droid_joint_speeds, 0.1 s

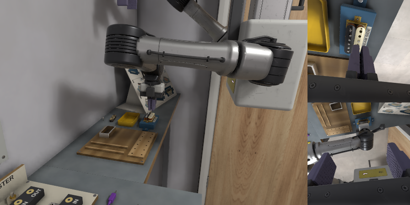R joints 129 4 -94 62 -55 107 -118, 500 30 487, 0 0 -100, 0 -100 0, 94. L joints 96 19 -107 116 89 -75 6, 399 15 83, 0 1 -100, -100 0 0, 3. Torso joints 308. Base. Camera 211 849 381, 20 -93 -31, -97 -22 3

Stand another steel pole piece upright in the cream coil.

[0.00, 0.00, 0.00, 0.00, 0.00, 0.00, 0.00, 0.00, -0.13, -0.23, -0.02, -0.22, -0.08, 0.03, 0.04, 1.00, 0.000, 0.000, 0.000, 0.00]
